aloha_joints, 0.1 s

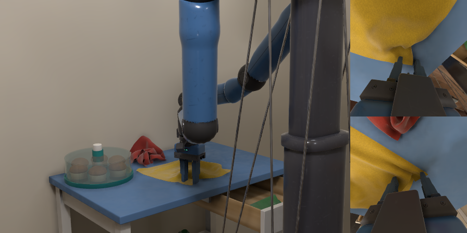R joints -11 33 43 0 -77 -34, 596 -113 841, -1 -1 -100, 71 -71 0, 60. L joints -30 -1 92 0 -91 -36, 380 41 840, 0 0 -100, -92 -40 0, 33. Torso joints 794. Base. Camera -984 1012 1401, 81 -55 -20, -56 -83 -3
[-0.529, -0.024, 1.611, -0.002, -1.585, -0.630, 0.35, -0.198, 0.577, 0.759, -0.005, -1.350, -0.587, 0.64, 0.794, 0.000, 0.000, 0.000]

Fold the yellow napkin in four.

[-0.529, -0.024, 1.607, -0.002, -1.579, -0.629, 0.35, -0.198, 0.581, 0.747, -0.005, -1.340, -0.587, 0.64, 0.794, 0.000, 0.000, 0.000]
